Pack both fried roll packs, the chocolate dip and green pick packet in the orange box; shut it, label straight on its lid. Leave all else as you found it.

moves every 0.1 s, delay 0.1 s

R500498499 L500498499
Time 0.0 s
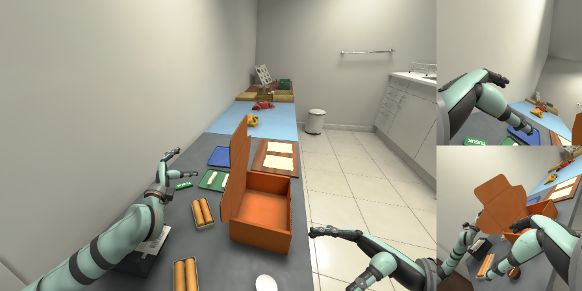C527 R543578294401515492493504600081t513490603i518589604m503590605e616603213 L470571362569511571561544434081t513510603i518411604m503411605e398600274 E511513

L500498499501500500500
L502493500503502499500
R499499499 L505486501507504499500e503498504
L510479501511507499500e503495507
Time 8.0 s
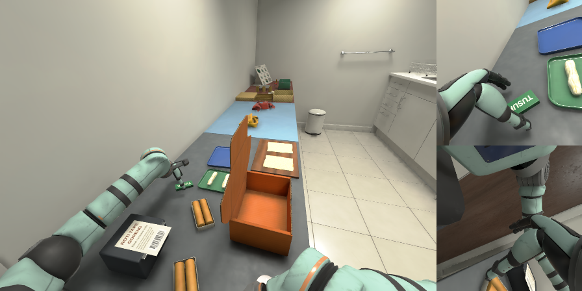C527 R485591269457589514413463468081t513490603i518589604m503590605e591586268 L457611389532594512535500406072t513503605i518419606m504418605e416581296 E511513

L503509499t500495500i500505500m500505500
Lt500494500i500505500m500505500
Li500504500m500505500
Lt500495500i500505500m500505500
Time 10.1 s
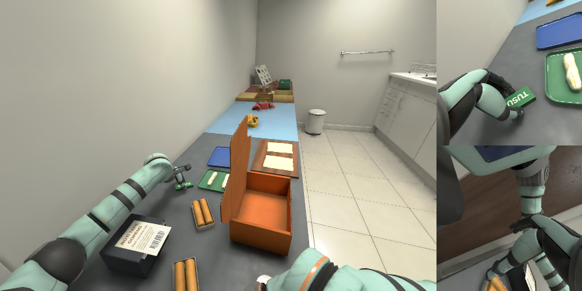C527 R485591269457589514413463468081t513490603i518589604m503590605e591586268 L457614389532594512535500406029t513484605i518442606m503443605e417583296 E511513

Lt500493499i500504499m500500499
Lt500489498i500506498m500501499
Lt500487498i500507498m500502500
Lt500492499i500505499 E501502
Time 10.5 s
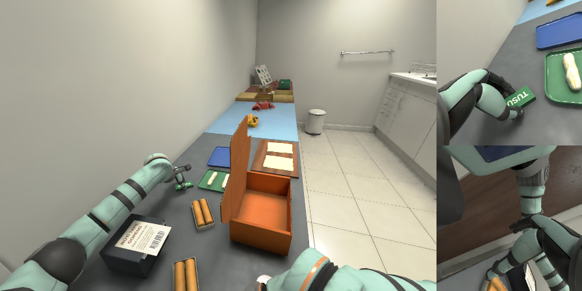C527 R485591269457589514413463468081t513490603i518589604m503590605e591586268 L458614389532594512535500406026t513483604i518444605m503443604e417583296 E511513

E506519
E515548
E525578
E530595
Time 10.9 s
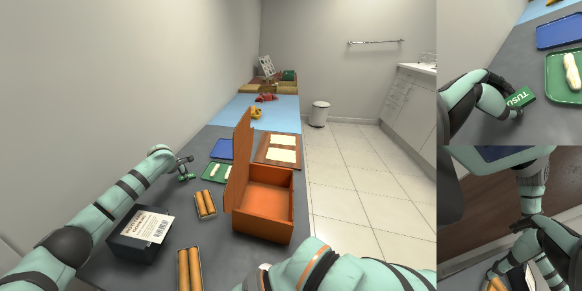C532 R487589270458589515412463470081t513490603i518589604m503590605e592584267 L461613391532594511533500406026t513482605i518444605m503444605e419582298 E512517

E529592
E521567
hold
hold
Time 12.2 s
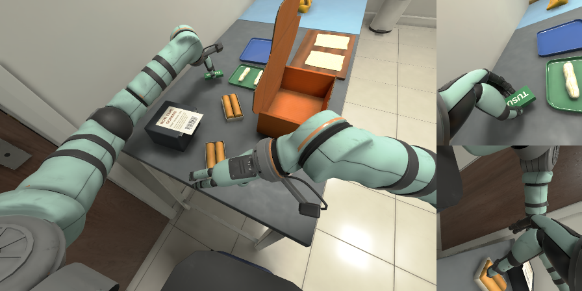C556 R491583287472592527404476484079t513495605i518586605m503588606e594571265 L484596400533594507520500402026t513482605i518444605m503443605e430571314 E520542

R492505542507506484500i500503499m500501499 L500458499t502492499
R493504539507505485500m500501500 L501460499
R496502523505504491500 L501475498
R499500506502502497500 L501491498
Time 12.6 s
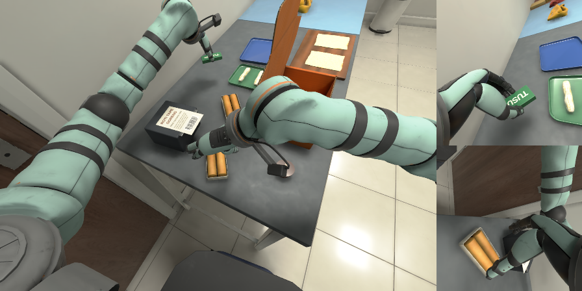C556 R489585305495593536400499490081t513491604i518588605m503588605e583560274 L484580400533594507520500402026t514482605i518444605m503443605e431563317 E520542

R501498500 L501497498
hold
hold
hold
R499515502t500508501i500494501m500495500
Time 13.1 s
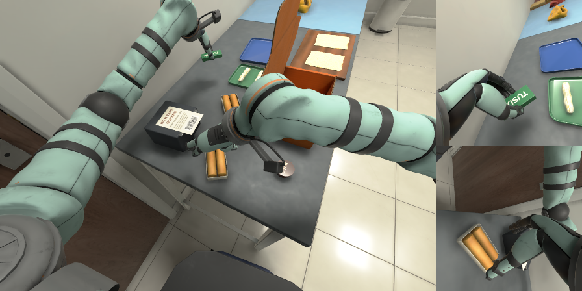C556 R489585306497593537400500491081t513491604i518588605m503588605e582558275 L484579400533594507520500402026t514482605i518444605m503443605e431562317 E520542

R498530505 Lt500493498m500502499
R498531505501501500500i500495500m500495500e496528494
R499526505t500504500i500496500m500495500
R500521504t500504500i500496500m500495500
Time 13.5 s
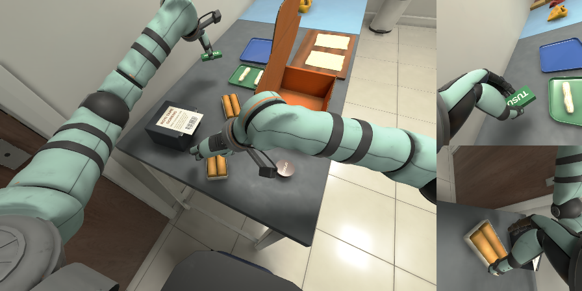C556 R488596308497593537400500492072t513498605i518582606m503584605e580566274 L484579400533594507520500402026t514482604i518444605m503443605e431562317 E520542

R500516503t500504500i500496500m500495500
R500509501t500504500i500496500m500495500
Rt500504500i500496500m500495500
Rt500504500i500496500m500495500
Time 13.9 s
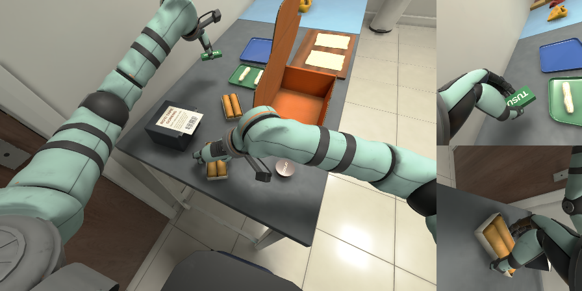C556 R488603310497593538400500492062t513503605i518577605m504577605e579571272 L484579400533594507520500402026t513482604i518444605m503443605e431562317 E520542

Rt500504500i500496500m500495500
Rt500504500i500496500m500495500
Rt500499500i500496500m500495500
Rt500502500i500499500m500499500
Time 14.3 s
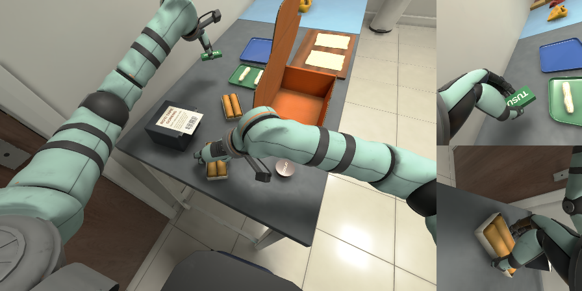C556 R488603310497593538400500492054t513506605i518572605m504572605e579571272 L484579400533594507520500402026t513482604i518444605m503443605e431562317 E520542

Rt500508500i500497500m500499500
Rt500515499i500494499m500498499
Rt500515499i500493500m500496499
Rt501515499i500491500m500494499
Ri500490500
Rm500493499
hold
R501496499
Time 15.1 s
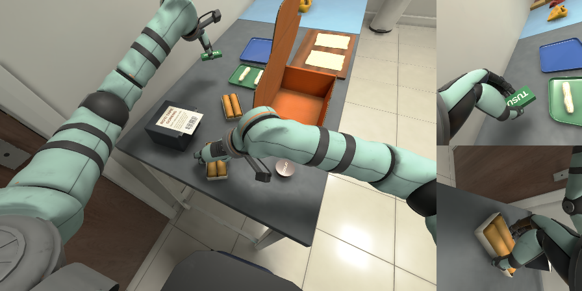C556 R488603310497593538400500492051t513508605i518571606m504571605e579571272 L484579400533594507520500402026t513482604i518444605m503443605e431562317 E520542

R501484499
R500472496
R499471486
R498476474 Lt499493499
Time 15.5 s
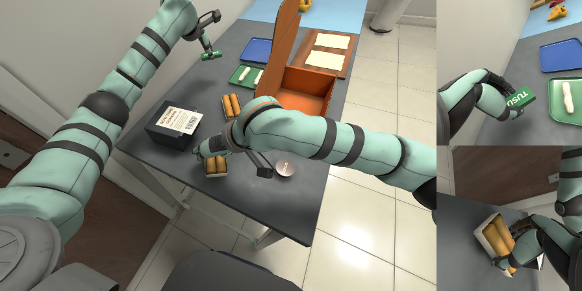C556 R488596309497592538400500492051t513507605i518571606m504571605e580567273 L484579400533594507520500402026t513482604i518444605m503443605e431562317 E520542

R497485465
R497492464
R498496476
hold
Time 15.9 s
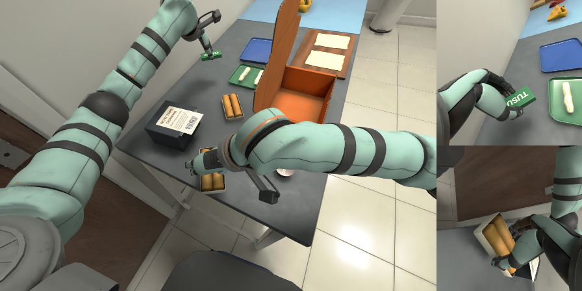C556 R487591295497592538400500492051t513507605i518571606m504571605e581563274 L484579400533594507520500402026t512482604i518444605m503443605e431562317 E520542

hold
hold
R501497499 L500496498
R500492498e502490498 L500490497e503494499
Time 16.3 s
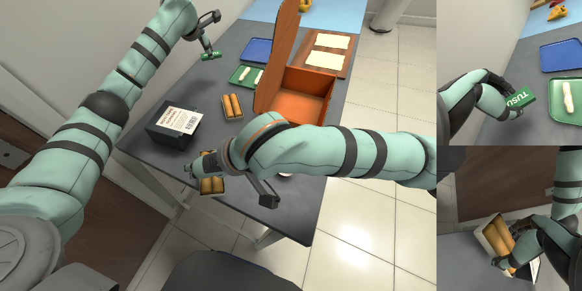C556 R486591294497593538400500492051t513507605i518571606m504571605e581562274 L484579400533594507520500402026t512482604i518444605m503443605e431562317 E520542

R500485497e502474496 L500482497501500499500e507486496
R500477497501500500500e503462492 L500474497e511478493
R500473497e502458491 L500470496501500500500t501492499e513473492
R501472498e501460491 L501471497e514472493
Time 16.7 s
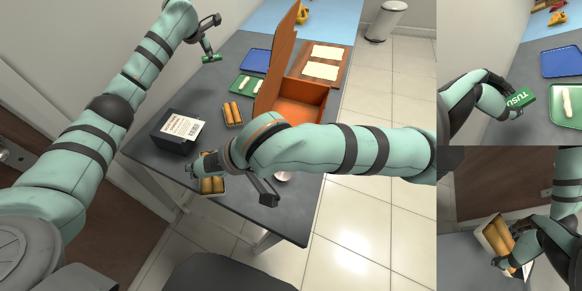C554 R488591298497592539400500493051t513507605i518571606m504571605e583560277 L486578403534594507520501402026t512482604i518444605m503443605e434565319 E520542

R501475499e501466491 L501476499e514473493
R501478500e500470491 L501479500e513474493
R501480500e500472491 L501481499e512474493
R501480499e500472492 L501481498e512474493
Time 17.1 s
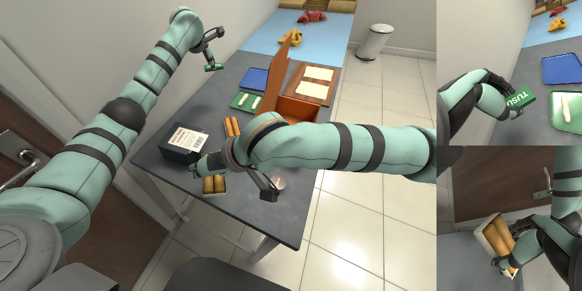C551 R490593305498592539400500493051t513507605i518571606m504571605e586555279 L489580410534594507519501402026t512482604i518444605m503443605e441565323 E520542

R501480499e499472492 L500481498e514474493
R501485499499500500500e499476492 L500487498500500501500e515475492
Re499486495 L501495498499500501500e513485495
L501500499
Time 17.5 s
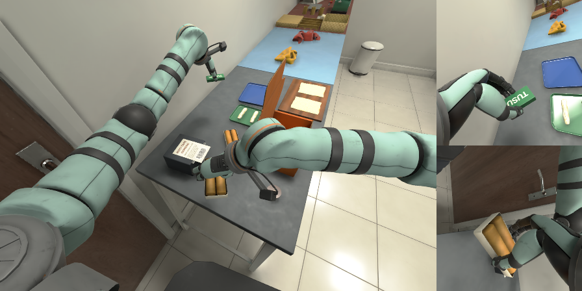C548 R492597310498593538400500493051t513507605i518571606m504571605e587554281 L491585415534594507519500402026t512482604i518444605m503443605e448566325 E520542

hold
Rt499515498 Lt502493499
hold
hold
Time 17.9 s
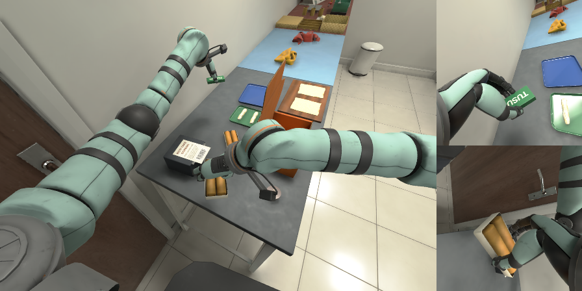C549 R492597310498593537400500493051t513507605i518571606m504571605e587553280 L491586415533594506519500402026t513482604i518444605m503443605e450564324 E520542

B500498502
B501492506
B502484512
B503477519
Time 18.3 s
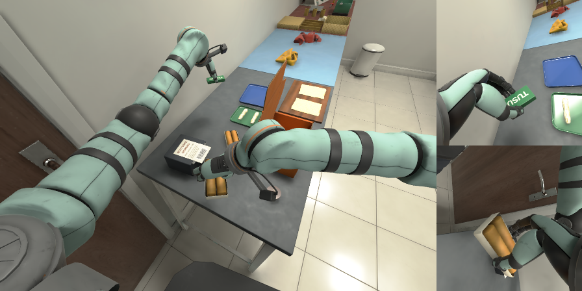C549 R493597310498593538400501493051t512507604i518571606m504571605e588553280 L492586416534594506519500402026t514482604i518444605m503443605e451565325 E520542

Rt501515499i499491499m500494500 B504470524
B505463529
B506457534
B507452539
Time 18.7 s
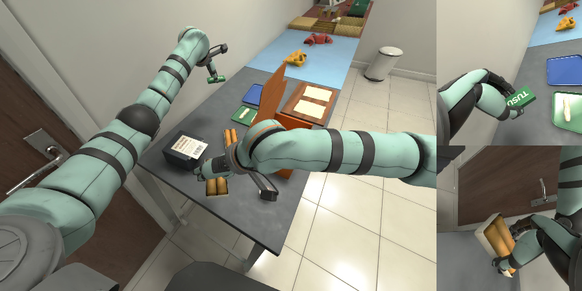C549 R493597310498593538400500493051t512507604i517570605m504571606e587553279 L492586415533594506519500402026t514482604i518444605m503443605e450564326 E520542

B507447543
B508442546
B510438549
B510435552
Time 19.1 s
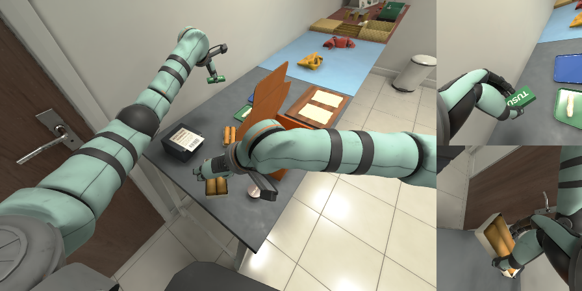C548 R493597310498593538400500493051t512507604i517570605m503571606e586553280 L492586416534594506519500402026t514482604i518444605m503443605e449565326 E520542

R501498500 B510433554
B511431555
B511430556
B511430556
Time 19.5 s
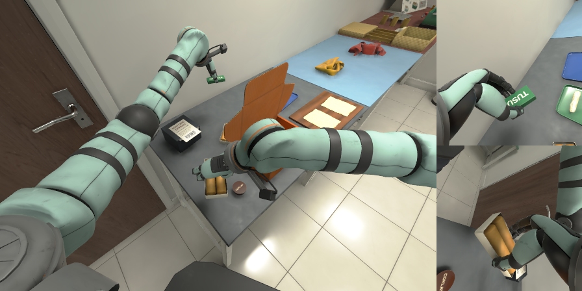C548 R492597311498593538400500493051t512507604i517570605m503571606e585553280 L491586416534594506519500402026t514482604i518444605m503443605e449564327 E520542

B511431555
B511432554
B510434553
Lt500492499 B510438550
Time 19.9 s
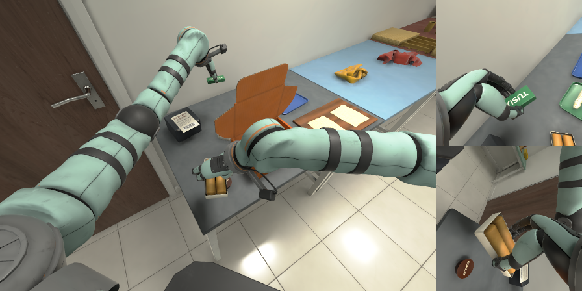C548 R492597311498593538400500493051t512507604i517570605m503571606e584553280 L491586416533594506519500402026t514482604i518444605m503443605e448564327 E520542

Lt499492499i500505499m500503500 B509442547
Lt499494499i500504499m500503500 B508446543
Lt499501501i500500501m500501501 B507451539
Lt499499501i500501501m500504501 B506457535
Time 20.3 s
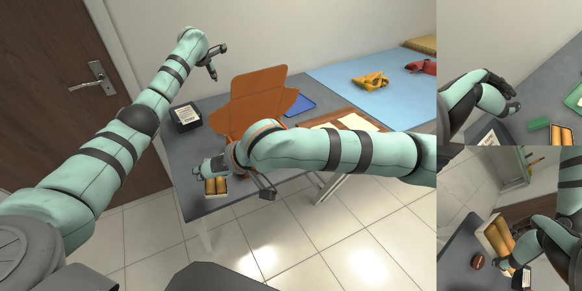C548 R492597310498593538400500493051t512507604i517570605m503571606e585553280 L491586416533594506519500402011t513473603i518451604m503447605e448564326 E520542

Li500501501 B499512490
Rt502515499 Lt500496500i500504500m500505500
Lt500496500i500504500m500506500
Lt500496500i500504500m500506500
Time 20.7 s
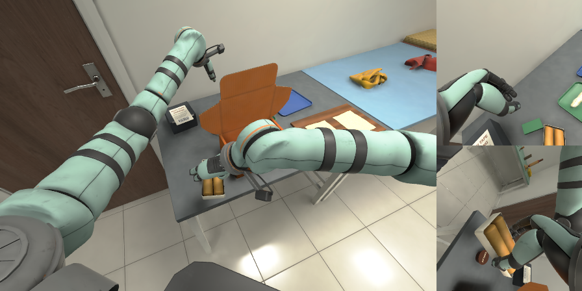C549 R489597310498593538400500493051t513507604i517570605m503571606e583552281 L488585415533594506519500402007t513472604i518452605m503451605e445565323 E520542

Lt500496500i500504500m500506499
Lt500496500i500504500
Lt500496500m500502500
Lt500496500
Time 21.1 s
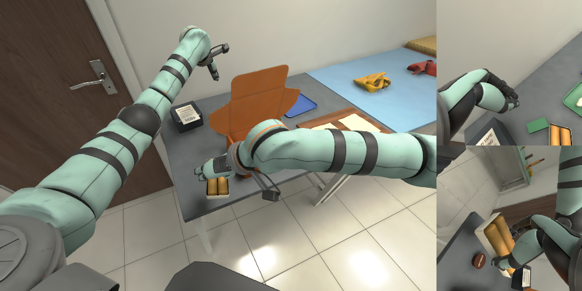C548 R493597310497593538400499493051t514507604i517570605m503571606e586553280 L492585415533594506519500402000t513467604i518457606m503458605e448564325 E520542

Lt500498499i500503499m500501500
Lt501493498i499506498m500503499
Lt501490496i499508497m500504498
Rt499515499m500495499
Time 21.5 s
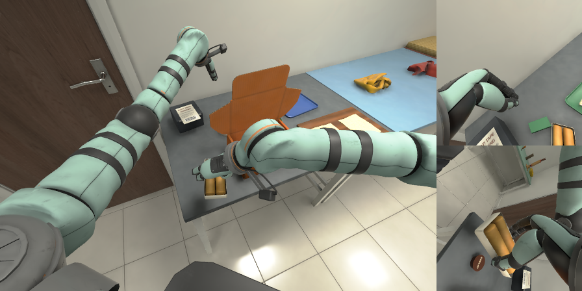C549 R493597310498593538400501493051t514507604i517570605m503571606e588553280 L492586415534594506519500402000t512465604i518458605m503459605e451565324 E520542

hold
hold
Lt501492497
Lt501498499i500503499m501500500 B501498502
